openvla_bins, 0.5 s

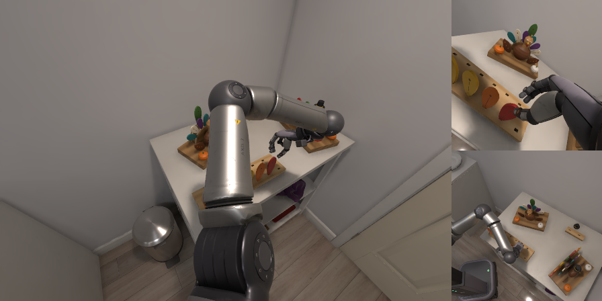R 181 7 634, -22 78 59, -53 -60 60, 18, tips 12 24 104, 20 55 106, 5 55 105, -8 34 55. Base. Head -78 45. Camera 1455, 0 -71 -71

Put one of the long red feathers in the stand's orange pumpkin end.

128 145 146 128 126 127 58 128 128 128 128 128 128 128 128 128 128 128 128 128 128 128 128 128
